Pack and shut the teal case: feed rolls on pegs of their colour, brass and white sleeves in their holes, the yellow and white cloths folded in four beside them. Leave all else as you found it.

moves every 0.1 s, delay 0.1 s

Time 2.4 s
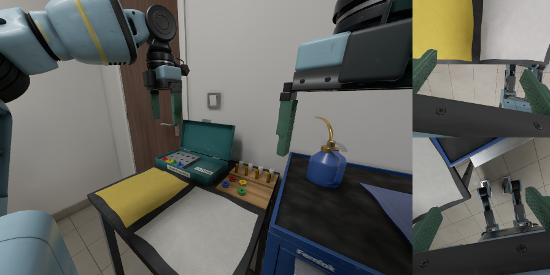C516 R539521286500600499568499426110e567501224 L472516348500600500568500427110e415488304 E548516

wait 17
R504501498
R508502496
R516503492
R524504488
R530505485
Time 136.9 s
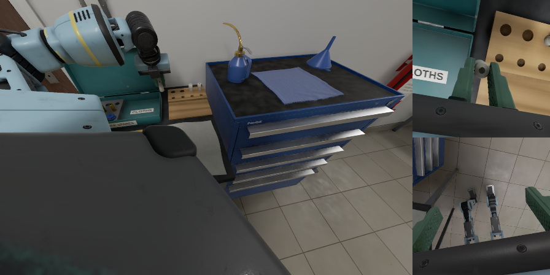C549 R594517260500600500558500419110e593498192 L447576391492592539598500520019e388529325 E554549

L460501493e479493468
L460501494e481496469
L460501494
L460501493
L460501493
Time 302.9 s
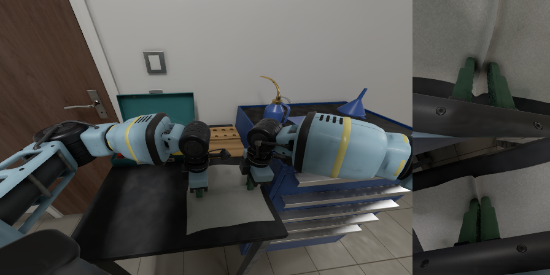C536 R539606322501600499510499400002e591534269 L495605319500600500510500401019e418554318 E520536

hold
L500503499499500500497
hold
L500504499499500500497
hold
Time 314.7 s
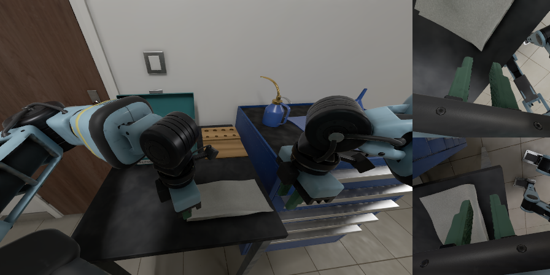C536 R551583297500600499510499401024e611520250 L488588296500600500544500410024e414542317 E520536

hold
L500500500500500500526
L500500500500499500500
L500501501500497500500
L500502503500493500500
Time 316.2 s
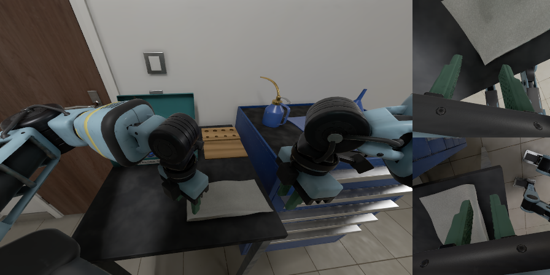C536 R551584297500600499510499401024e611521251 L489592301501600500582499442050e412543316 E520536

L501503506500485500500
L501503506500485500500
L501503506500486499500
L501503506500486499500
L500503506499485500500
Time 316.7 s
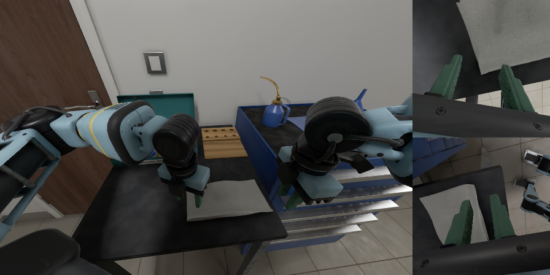C536 R551584297500600499510499401024e611521251 L489594305502600500595498469050e412544316 E520536

L501503505499485500500e499498500
L501503505500486500500
L501503505500486500500
L501503505500485499500
L500504504500485499500
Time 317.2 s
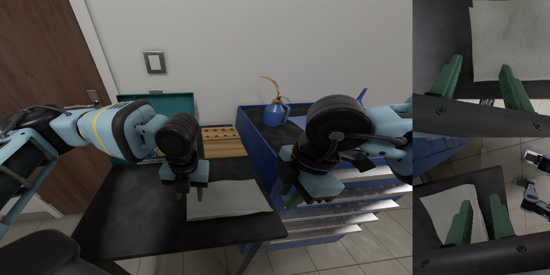C536 R551583297500600499510499401024e611520250 L490595308503600500600497497050e411544316 E520536

L500505504500486500500
L502512505500492500500
L502520506500497500500
R500500500 L501519505
L501512503
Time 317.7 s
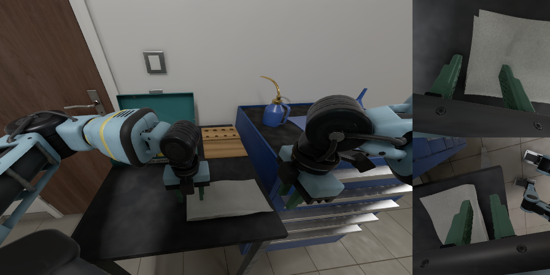C536 R551583297500600499510499401024e611520250 L490602310503600500599497511050e411548316 E520536

L501506501
hold
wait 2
L500500500
L500502500
L500504500
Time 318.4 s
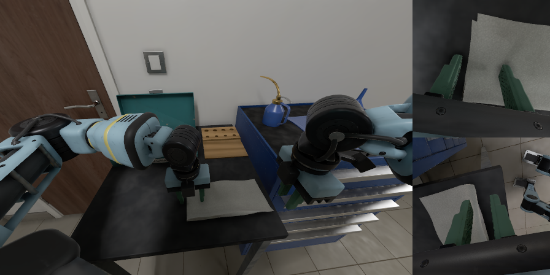C536 R551583297500600499510499401024e611520250 L490604311503600500599497510050e411549316 E520536

L500505500
L500505500
L500504499
L500504499
L500505499
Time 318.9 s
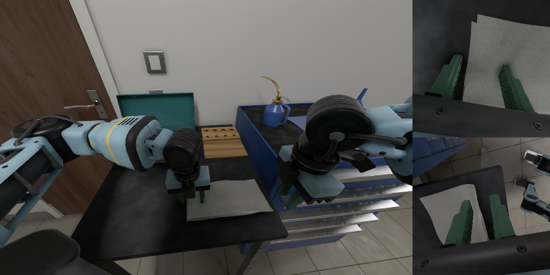C536 R551583297500600499510499401024e611520250 L490605311503600501599497510050e412550316 E520536

hold
hold
L500504499
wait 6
L500504499499500500500
hold
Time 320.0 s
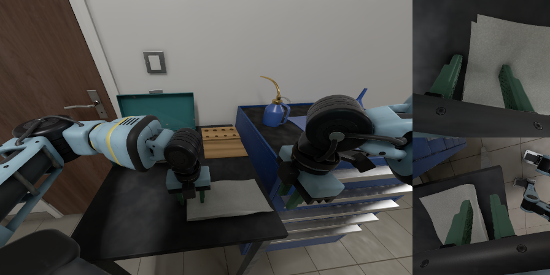C536 R551583297500600499510499401024e611520250 L490605311502600501599498510050e412549317 E520536

hold
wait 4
L500504500499500500497
hold
L501504500
L502504500500500500497
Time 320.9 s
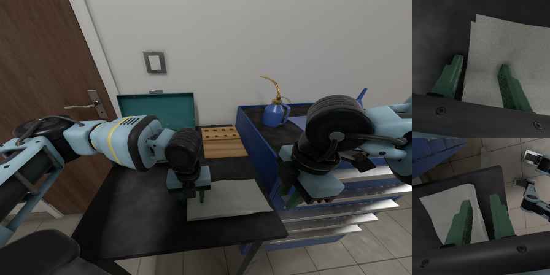C536 R551583297500600499510499401024e611520251 L490605311502600500599498510047e412550317 E520536

hold
L502504500500500500497
hold
L502504500499500500497
L502504500
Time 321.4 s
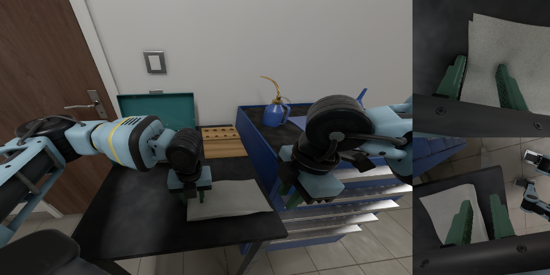C536 R551583297500600499510499401024e611520250 L491605311502600500599498511039e413550317 E520536

L502505500500500500497
L503504500
L502504500500501500497
L502504500
L502504500499500500497
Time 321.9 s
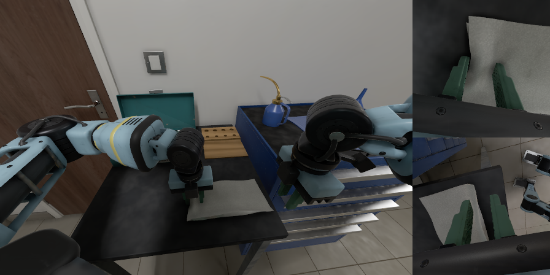C536 R551583297500600499510499401024e611520250 L492605311502600501599497510033e413550317 E520536

hold
L502505500500500500497
hold
L502504500499500500497
L502504500499500500500
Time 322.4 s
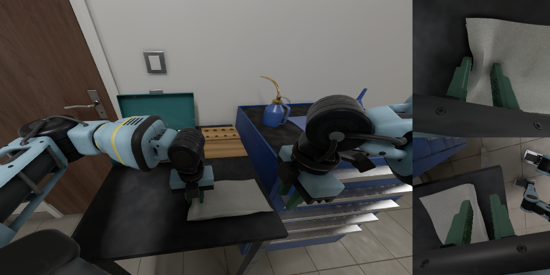C536 R551583297500600499510499401024e611520251 L493605311503600500599497510024e414550317 E520536

L502504500500500500497
hold
L501504500500500501497
L502504500
L501505500499500500497
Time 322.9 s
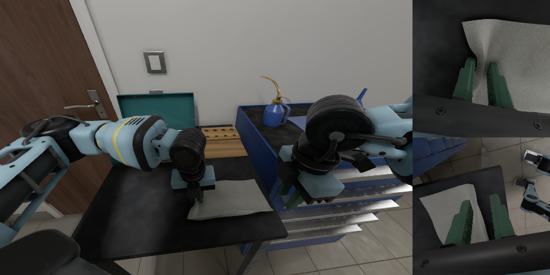C536 R551583297500600499510499401024e611520250 L494605311503600501599497510017e415550317 E520536

L502504500
L501504500500500501497
L502504500500500501500
L501505500499500500497
L502504500
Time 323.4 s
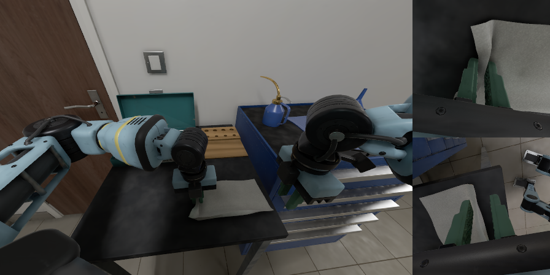C536 R551583297500600499510499401024e611520251 L495605311503600500599497511008e416550318 E520536

hold
L502504500
L503504500
hold
L503504500
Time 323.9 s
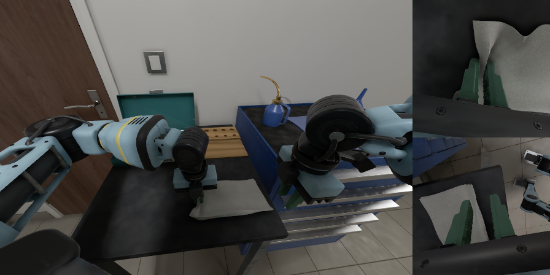C536 R551583297501600499510499401024e611520251 L495605311503600500599497511008e416550318 E520536

L504504500
hold
hold
L503504500
hold
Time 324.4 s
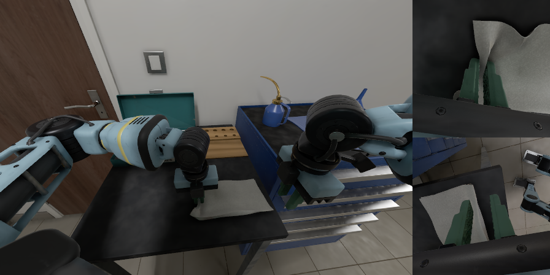C536 R551583297501600499510499401024e611520251 L496605311503600500599497511008e417550318 E520536

hold
hold
L502504500500500500497
hold
hold
hold
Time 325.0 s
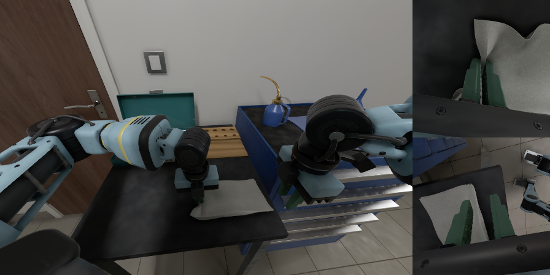C536 R551583297501600499510499401024e611520251 L496605311502600500599498511005e417550318 E520536

L502504500500501499497
hold
hold
L501500500
L502499500
L503495500500500498500
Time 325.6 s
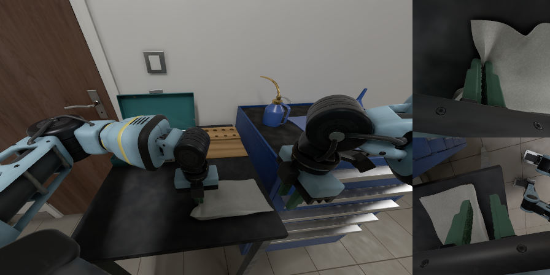C536 R551583297501600499510499401024e611520250 L496605311503600500599497510004e417550318 E520536

L502490500
L500485501500500498500
L500483501500500498500
L501483500500500497500
L502483500500500497500
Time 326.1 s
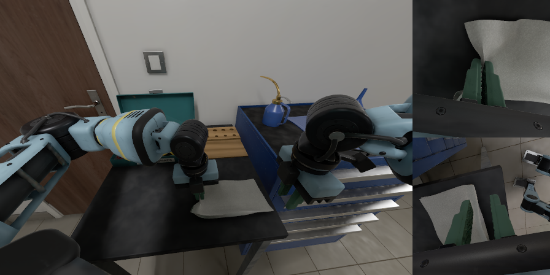C536 R551583297500600499510499401024e611520250 L497598311507600501599493510003e415547317 E520536

L501483500500500498500
L501483500500500498500
L501483500500500498500
L501484501500500497500
L501485501
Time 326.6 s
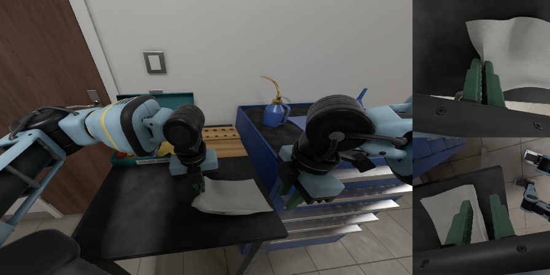C536 R551583297500600499510499401024e611520250 L497590311511599501599489510003e414544317 E520536

L500487500501500498500
L501490500
L501495500500500499500
L501498500
hold
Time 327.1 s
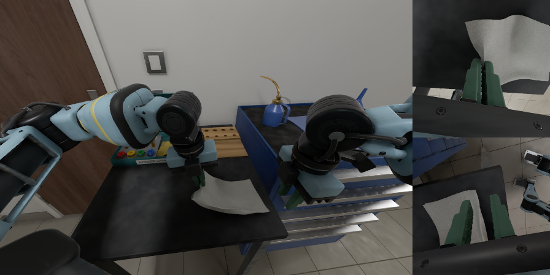C536 R551583297500600499510499401024e611520250 L498584312515599501598485510003e413542317 E520536

hold
L499497500
L499494501500500499500e497495499
L499489501e496492498
L498484502500500498500
L498479503501500497500
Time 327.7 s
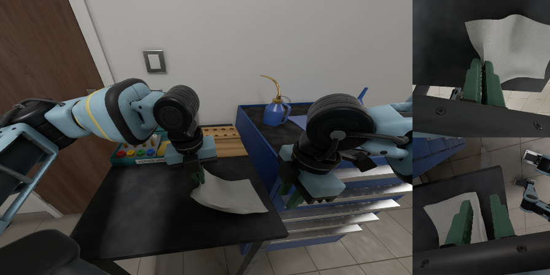C536 R551583297501600499510499401024e611520250 L497581312516599501598484510003e412541316 E520536

L497480502500500498500
L498476503500500498500
L498475503500500497500
L498476503500500497500
L498476503501500497500
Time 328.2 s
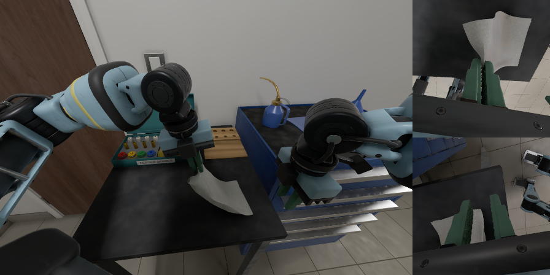C536 R551584297500600499510499401024e611521251 L496569314522598502597478510003e410537315 E520536

L498477503501500497500
L497476504500499497500
L495477505500500497500
L494478507500500497500
L493478508500500498500e492491495
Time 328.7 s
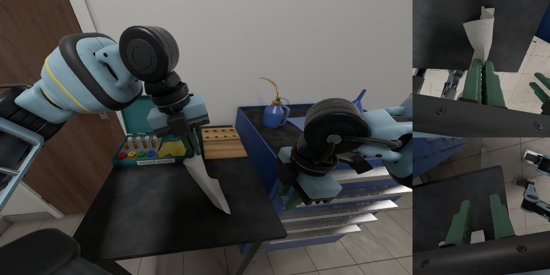C536 R551584297500600499510499401024e611521251 L494557316527596503596473510003e407533314 E520536

L492479509501500498500
L490480510501500498500
L489480511500500498500
L489483512500500498500
L489483512
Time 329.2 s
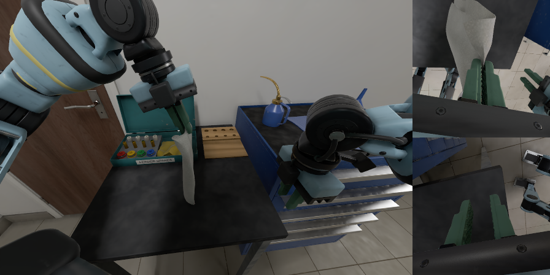C536 R551583297500600499510499401024e611520250 L489544321531595503595469510003e404528311 E520536

L488485513501500498500
L488486515
L487488516500500498500
L486490517
L486494518
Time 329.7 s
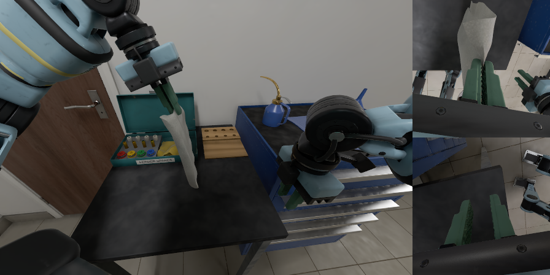C536 R551583297500600499510499401024e611520250 L483537328534594503594466509003e401528310 E520536

L486496519
L486497520
L485498520
L486498520
L486498520
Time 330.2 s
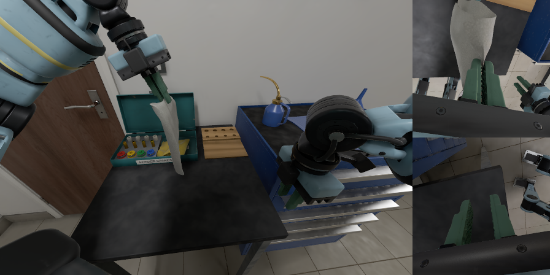C536 R551583297500600499510499401024e611520250 L474534339534594503593466509003e400529309 E520536

L486498519e498497498
L486498520
L486499520
L486500520
L486501520
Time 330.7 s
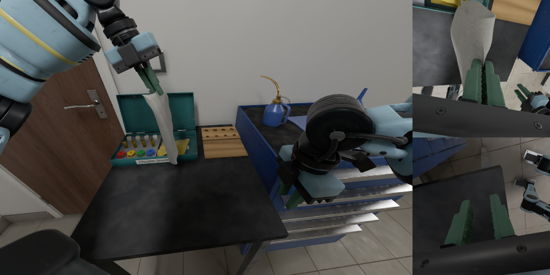C536 R551583297500600499510499401024e611520250 L466533349534594503593466509003e399528309 E520536

L487501520
L487502520501499500500
L487502520
L487503521
L487504521
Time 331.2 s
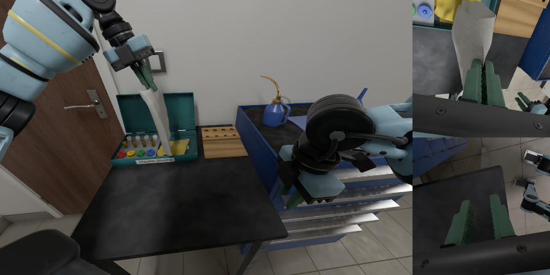C536 R551583297500600499510499401024e611520250 L459534360534594504593465510003e401528309 E520536

L487504521
L488503520
L489503518
L490503516
L493502511
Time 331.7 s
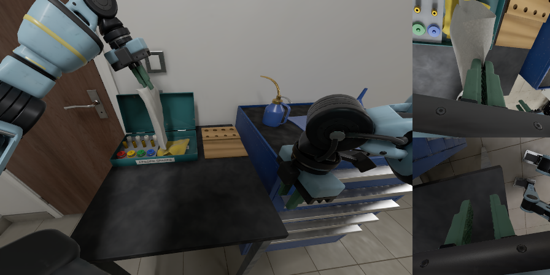C536 R551583297500600499510499401024e611520250 L452536371534594503593466510003e405527311 E520536

L496501507
hold
hold
hold
hold
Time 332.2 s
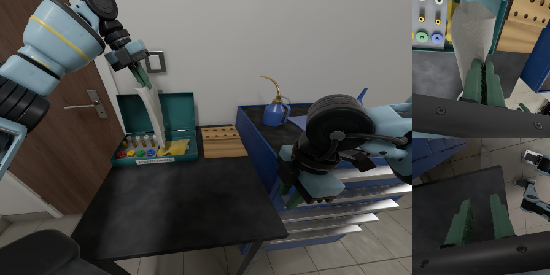C536 R551583297500600499510499401024e611520250 L451537373534594504593466510003e406527311 E520536

hold
hold
hold
hold
hold
hold
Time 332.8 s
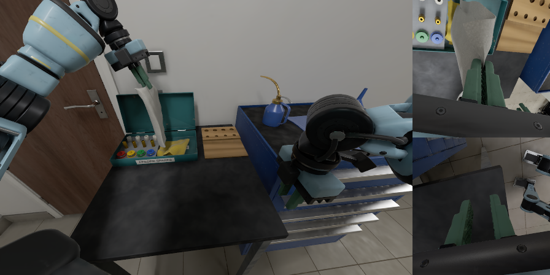C536 R551583297500600499510499401024e611520250 L451537373534594504593466510003e406527311 E520536

L499501500500501500500
L499503500500502500500
L498507500500504500500
L497511500500506500500
L497514500500508500500e496503500
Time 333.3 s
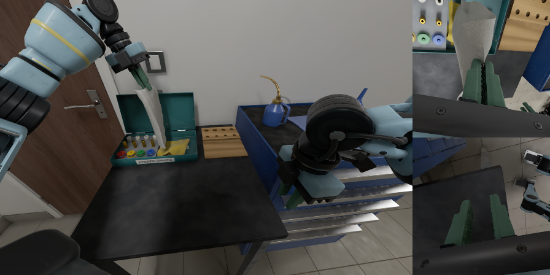C536 R551583297500600499510499401024e611520250 L450539373534594502594466506003e406527311 E520536

L498515500500508500500
L501515500500506500500
L505515501500504500500
L509513501
L511511501
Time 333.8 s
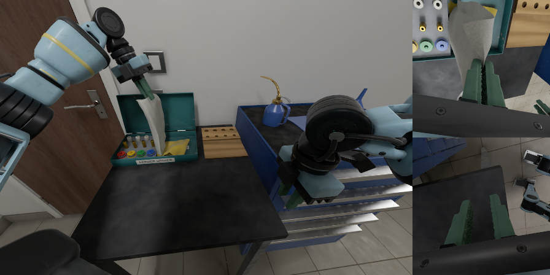C536 R551583297500600499510499401024e611520250 L452548374534594498594466495003e404532312 E520536

L512511501
L512511501
L512511501
L512510501500499499500
L513510501
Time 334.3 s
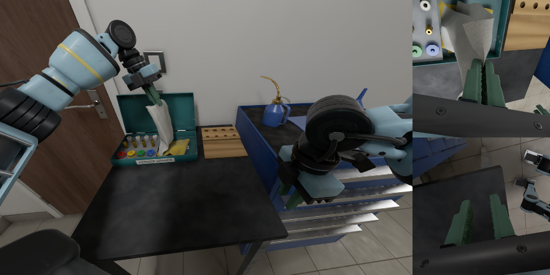C536 R551583297500600499510499401024e611520250 L458553374534594499594466496003e406535313 E520536

L513510501500499500500
L512510501500499500500
L512510501500498500500
L512511501
L513511502500498500500
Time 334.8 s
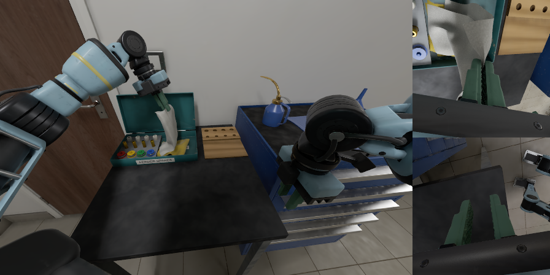C536 R551583297500600499510499401024e611520250 L465559375534594499594466499003e408537314 E520536

L513510502
L512510501500498500500
L512511501500498500500
L512511501500498500500
L511509501500498499500
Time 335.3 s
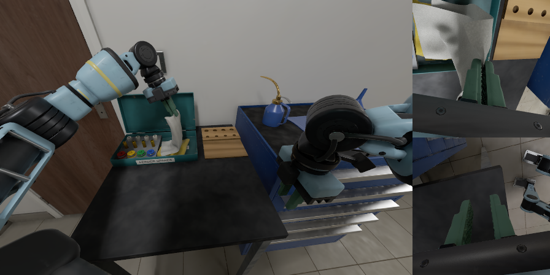C536 R551583297500600499510499401024e611520250 L471564375534594500594466502003e410539316 E520536

L510508501500498499500
L507506501
L504503500
L501501500
hold
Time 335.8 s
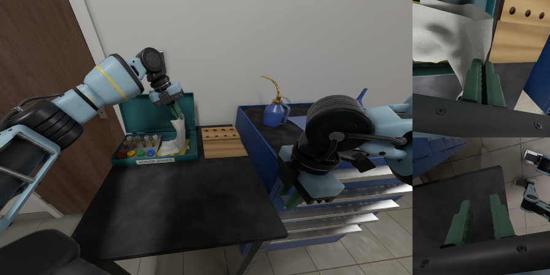C536 R551583297500600499510499401024e611520250 L475567376535594501594465504003e412541316 E520536

hold
L500500500
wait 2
L501501500
L503503500500499500500
L505506500500498500500
L507508500500498500500e500499500
L509511500500497500500e503501502
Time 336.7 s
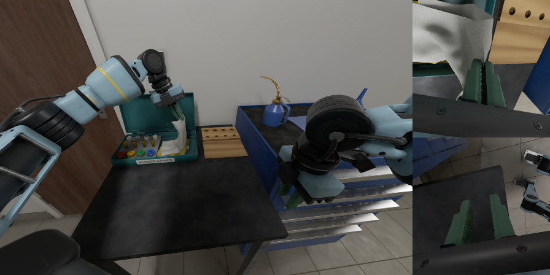C536 R551583297500600499510499401024e611521250 L476569376535594502594465506003e412542316 E520535

L509512500500497500500e502505501
L505513499500498500500
L497514498500498500500
L490510499
L486508499
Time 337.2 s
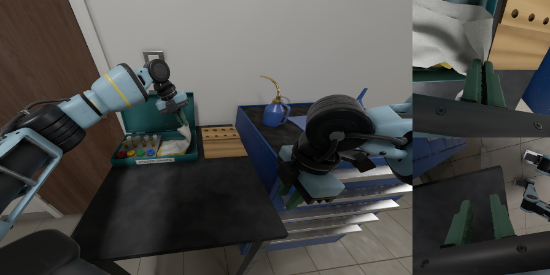C536 R551583297500600499510499401024e611520250 L478576375534594504593466510003e410545316 E520536

L486508498
L487509498
L487509499
L486509499
L487510498
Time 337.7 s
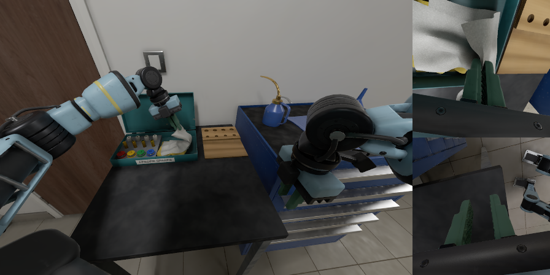C536 R551583297500600499510499401024e611520250 L470580375534594504593466510003e404547313 E520536

L487511499
L489512499
L490513499
L491513499
L492513499
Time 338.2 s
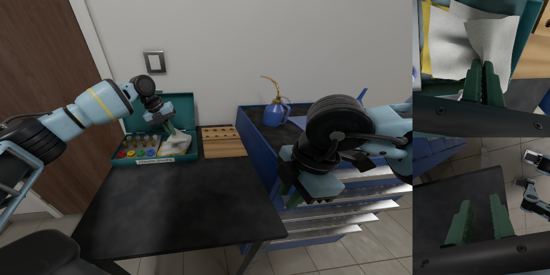C536 R551583297500600499510499401024e611520250 L464587374534594503593466510003e399551311 E520536

L493515499
L495516500
L497515500
L498512500e498501499
L499508500
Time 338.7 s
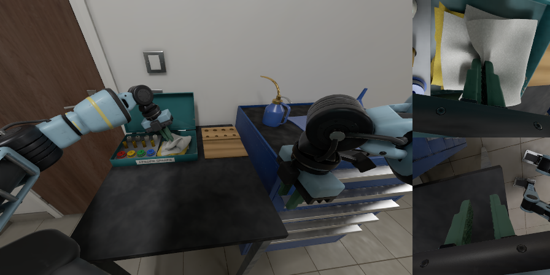C536 R551583297500600499510499401024e611520250 L461595374534594503593466510003e397553310 E520536

L500505500
hold
L500501500
hold
hold
L500498500
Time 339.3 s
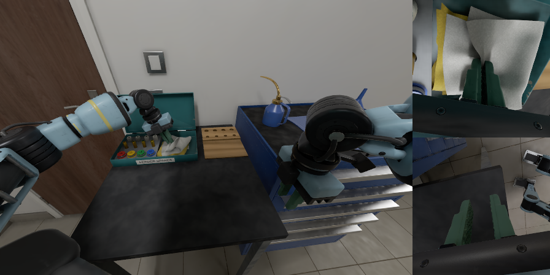C536 R551583297500600499510499401024e611520250 L461597374534594504593466510003e397554310 E520536

L501495500
L502491500
L503487499
L504483499
L504481500
